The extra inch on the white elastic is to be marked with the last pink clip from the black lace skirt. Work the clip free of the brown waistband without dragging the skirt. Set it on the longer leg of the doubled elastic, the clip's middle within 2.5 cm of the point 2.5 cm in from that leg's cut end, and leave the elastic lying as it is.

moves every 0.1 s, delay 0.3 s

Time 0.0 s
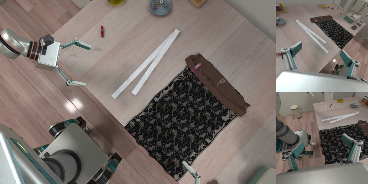C579 R524681209454560566576489564144e524698111 L450687312581557489492494401144e321681342

hold
Re499495495
Re498486487
Re498477480
Re497471476
Re497469476
Re496469477
Re496470480
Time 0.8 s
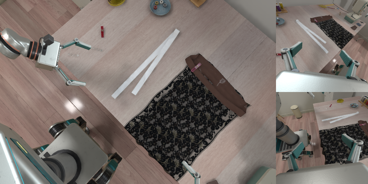C579 R524681209454560566576489564144e523693107 L450687312581557489492494401144e321681342

Re496471482
Re497472485
Re497474486
hold
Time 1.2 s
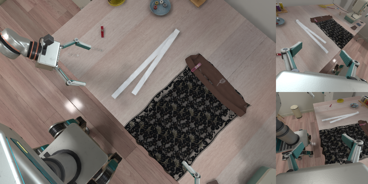C579 R524681209454560566576489564144e522683100 L450687312581557489492494401144e321680342

hold
hold
hold
hold
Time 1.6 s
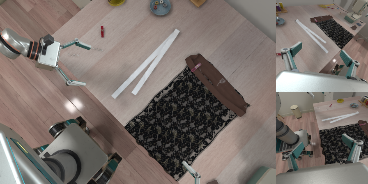C579 R524681209454560566576489564144e522677097 L450688312581557489492493401144e321681342

R506502511501501502460 L507502496500500500460
R512504522501501504460 L516504492500499501460
R521509539504504507460e519466510 L527507486500499501460
R528514550506507509460 L536510483501499502460
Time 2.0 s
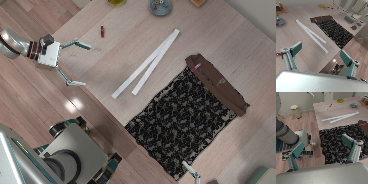C579 R524681210454560566576489563144e522677097 L450687312581557489492494401144e322681342

R530519553510512509460 L541512479501499502460
R530522550513516508460 L543512477501498502460
R527524544515519507460 L544513476501498502460
R523523539516520507465 L544513476501498502460
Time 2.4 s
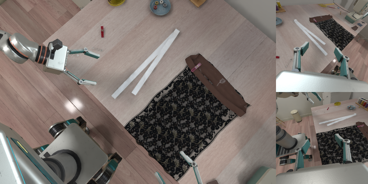C579 R532685225453551572581492558070e528665100 L461691307580559490493494400076e337687345

R520522535516521506500 L544513476501498502460
R518521533516522506500 L544514477501498502475e562517490
R517521533515523506500 L544515477501498502500
R517520533514523506500e499527505 L543516477501498502500
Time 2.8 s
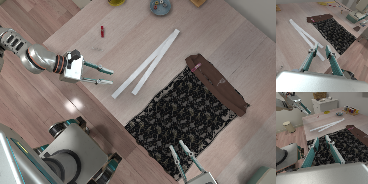C579 R539692237466536587591491540028e529664102 L474695300579561493495495400006e357693345

R517518536512523506500 L543517478501498502500
R517517537510523506500 L542517478501498502500
R515514536508521506500 L537515481501498502500
R512510533506518506500 L531513484500498502500
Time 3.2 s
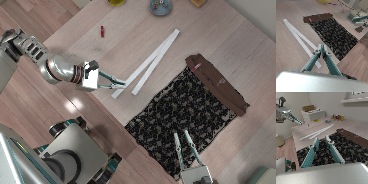C579 R544698246486521597598493516028e529671103 L488700293578563495497495400005e375698341

R510506530505515505500 L526512487501498502500
R508504528504513505500 L523511488
R509504526502512504500 L521511489501499501500e522506487
R510504524501511504500 L519510490500499501500e520507487
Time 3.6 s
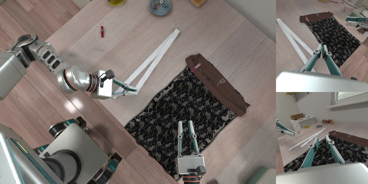C579 R548701255501515599600498499028e532678109 L496703288576565497499496400005e387699336

R510504524500511504500e517497525 L518510491500499501500
R510505523499511504500e513504525 L517509492500499502500
R512506530498512505500e515509533 L521512490501498502500
R516506541496515506500e519511548 L527516487501498503500
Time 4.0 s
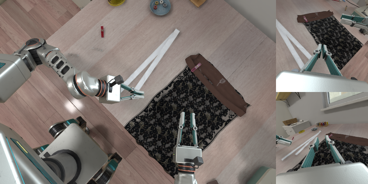C579 R551702263513513598599503487028e537677116 L503707285575566498500496400005e393701332

R520506553493518508500e523511565 L533523485501497503500
R522507561490520509500 L536528484501497504500
R523506564487520509500 L535531485501496504500
R522506565485519509500 L530532487502496504500
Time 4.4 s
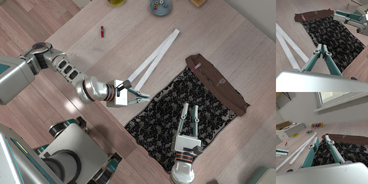C579 R556703274526516595596508472028e543680129 L510711282573568500502497400005e400702328

R521508565483518508500 L525532490502496504500
R521510564482517508500 L518529494501496504500
R519514562482517507500 L512526497501497503500
R519520561483517505500 L506523499
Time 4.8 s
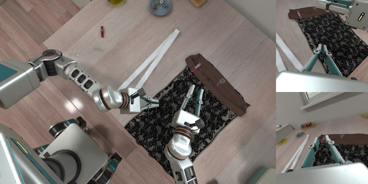C579 R563705294542531585587512453028e548681155 L520721278570571504506499400005e409703320

R517527557484518504500 L502522500
R514534550487518503500 L500519500
R511533540490517502500 L500517500
R507529529493514501500 L500515500
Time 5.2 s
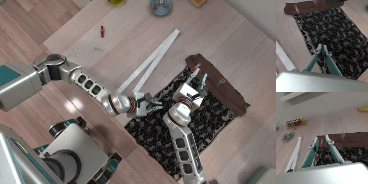C579 R569711312553548570577506437028e546679183 L523728277568573506509500400005e411705317

R505521519495510500500 L500512500
R503512511498506500500
hold
hold
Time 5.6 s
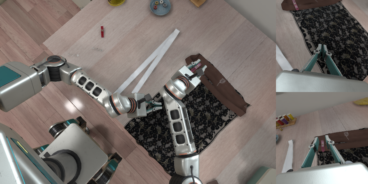C579 R572720324563556555566500425028e539681203 L523733277568573506509500400005e410707316

hold
R500501500
hold
R502505502
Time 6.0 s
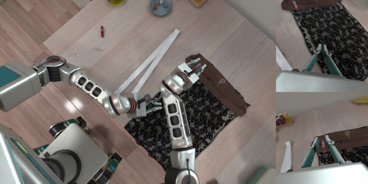C579 R572721324563556554564500424028e537682205 L523733277569572506509500400005e409707316

R506513506500501500500
R508521508
R508525509
R507525506500501500500
R505522504
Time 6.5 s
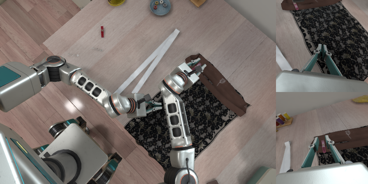C579 R574725326564556553564500423028e536683207 L523733277569572506509500400005e409707316

R503516502
R501510501
hold
hold
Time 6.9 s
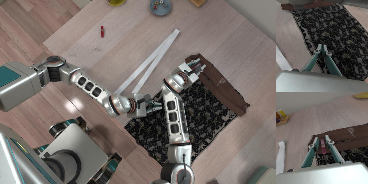C579 R575731327564556553563500423028e533685209 L523733277569572506509500400005e409707316

hold
hold
R501500500500500500480
hold
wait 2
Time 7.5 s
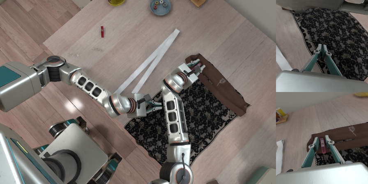C579 R575732327564556553563500423028e533686209 L523733277569572506509500400005e409707316

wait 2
R501500502
R504500504
R506499506
R509499508
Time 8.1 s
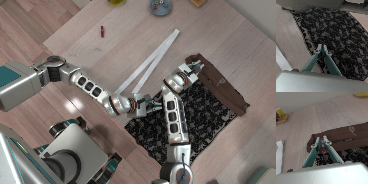C579 R575732327564556553563500423012e533686209 L523733277569572506509500400005e409707316

R511498510
R513498511
R515497512
R517497513
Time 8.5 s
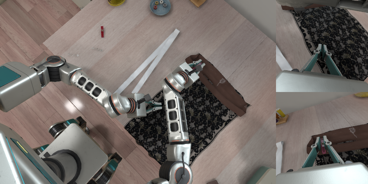C579 R577732329564556552563500423012e532685211 L523733277569572506509500400005e409707316

R518496515
R519495515
R516496513
R511497509
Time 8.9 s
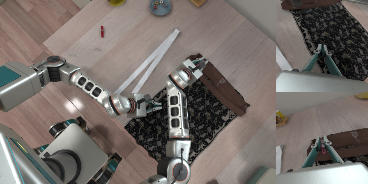C579 R582731333564556552563500423012e529683216 L523733277569572506509500400005e409707316

hold
hold
hold
hold
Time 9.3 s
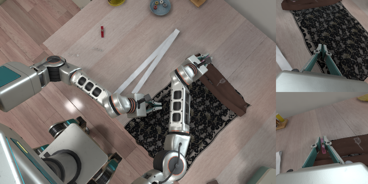C579 R586730336564556552563500423012e526680221 L523733277569572506509500400005e409707316

R500500500
hold
R498495499500499500500 L499498501
R493486497500497500500 L497486504500500499500e498498503
R482477493500496500500 L492473510500500497500e493495510
R468470489500494500500 L484459520500500495500e484492520
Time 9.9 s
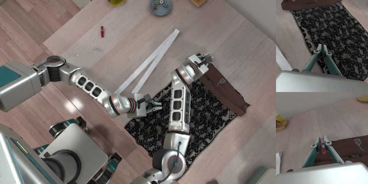C579 R586729336564556553564500423012e526680220 L523733277568573506509500400005e409707316

R453469484500493500500e525494468 L474455530500500494500e475490529
R442474480500493500500e523497468 L467459539500500494500e465490534
R434480478499493501500 L463465544501500495500e457491536
R429484477499494501500 L459470547501500495500e452491536
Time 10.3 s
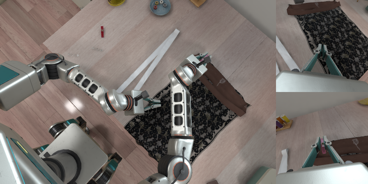C579 R577720333561555557568500427012e533679213 L518722283572569506509500400005e406705321

R426488476499494501500 L458474549501500496500e447490534
R426492476499494500500 L456479550500500496500e443490532
R425495475500495500500 L456482551500500497500e440489529
R425497475500495500500 L455484551500500497500e437488526
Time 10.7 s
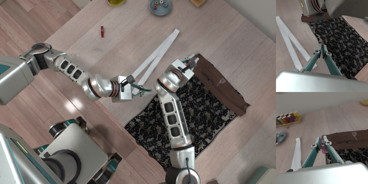C579 R556715326557556561573500432012e538679205 L506712297576565507509500400005e392703332

R425500475500495500500 L455486552501500497500e435487522
R425502475499495500500 L455487552e433485518
R425504475499495501500 L455489552500500497500e432484514
R424505475499495501500 L455490553e431482511
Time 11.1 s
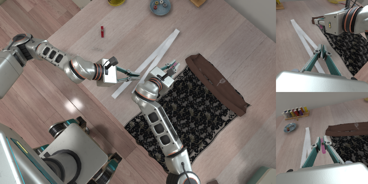C579 R533714319553555564577500436012e538683203 L492707313578562507509500400005e373699340

R425508475500495501500 L456491550500500497500
R426510474500495500500 L459492547
R426512474500494500500 L465493540501500498500
R427515473499494500500 L471495533
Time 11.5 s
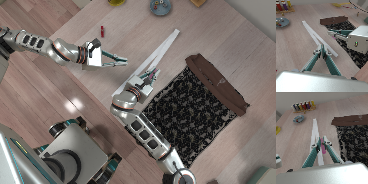C579 R511715311549556567580500440012e535689204 L479704328580560507509500400005e353694344

R431517473499494500500 L480497523
R439519474500494500500 L488498514
R449520476500494500500
R462521480500494500500
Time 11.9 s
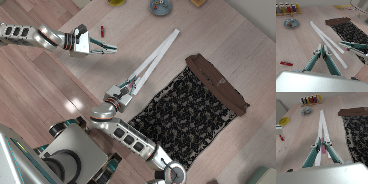C579 R491719304546556569583500445012e527698208 L471702338580559507509500400005e338689345

R474518485
R486512491500497500500
hold
hold
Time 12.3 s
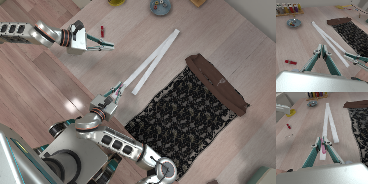C579 R477725297541556572587500450012e522705209 L469702339580559507509500400005e337688345

hold
hold
hold
R500505501
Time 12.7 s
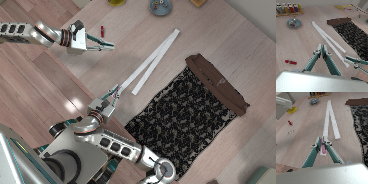C579 R476726296541556572587500451012e521706208 L469702339580559507509500400005e337688345

R499510501
R499514501
R499515500
R499512500
R500510500
R500506500
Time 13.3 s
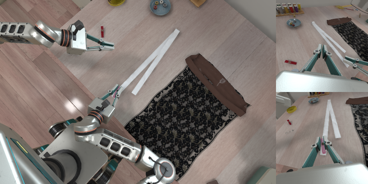C579 R476729297541556572587500451012e521706208 L469702339580559507509500400005e337688345

hold
hold
hold
R500501500500500500528 L500501500500500500535
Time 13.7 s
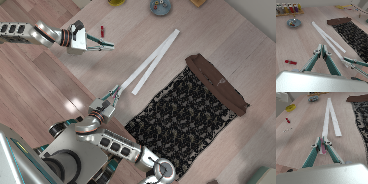C579 R476732297541556572587500451012e521707207 L469702339580559507509500400005e337688345

hold
hold
L500500500
hold
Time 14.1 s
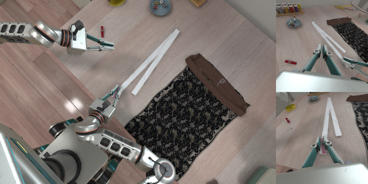C579 R476732297541556572587500451013e521707207 L469702339580559507509500400026e337688345

hold
R500498500
R500492500
R499484499
R498470498e499495507
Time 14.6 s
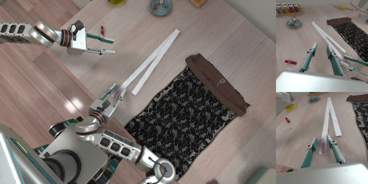C579 R476732297541556572587500451040e521707207 L469702339580559507509500400040e337688345

R497458495
R496450493
R496450492
R496458493
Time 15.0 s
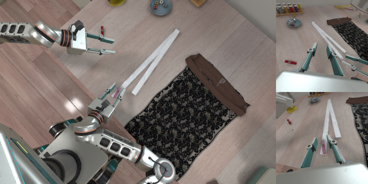C579 R475723296540556573587500451040e521706208 L469702339580559507509500400040e337688345

R497469494
R499481496
hold
R500496500
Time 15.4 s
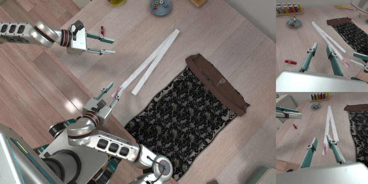C579 R474711294540556572587500451040e518707211 L469702339580559507509500400040e337688345

R500499500500500500500
hold
hold
hold
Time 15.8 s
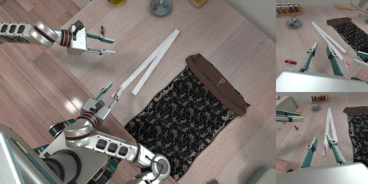C579 R474709293540556572587500451040e516707212 L469702339580559507509500400040e337688345

hold
hold
hold
hold
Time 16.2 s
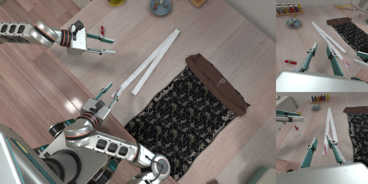C579 R474709293540556572587500451041e516707212 L469702339580559507509500400040e337688345

hold
hold
hold
hold
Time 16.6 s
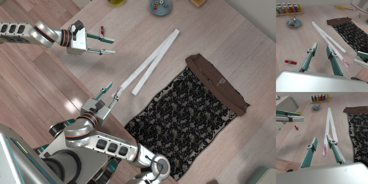C579 R474709293540556572587500451041e517707212 L469702339580559507509500400040e337688345

done
